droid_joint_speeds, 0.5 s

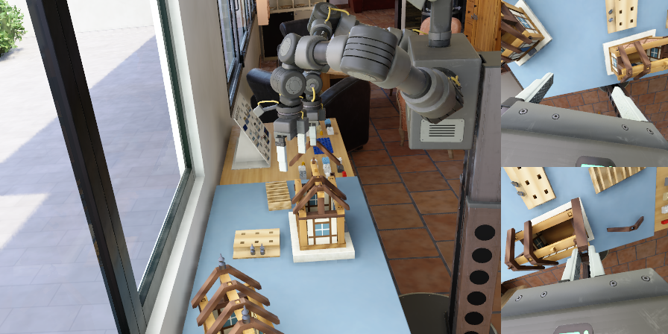R joints 114 -3 -109 103 -65 19 11, 442 13 320, 0 0 -100, 8 -100 0, 17. L joints 143 51 -133 115 -78 29 131, 441 400 433, 0 0 -100, -26 -97 0, 110. Torso joints 818. Base. Camera 209 1583 978, 26 -87 -42, -97 -24 -10

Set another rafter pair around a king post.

[-0.11, -0.11, -0.07, -0.09, 0.06, -0.09, -0.23, 1.00, 0.00, 0.00, 0.00, 0.01, 0.00, 0.00, 0.00, 0.00, 0.000, 0.000, 0.000, 0.000]
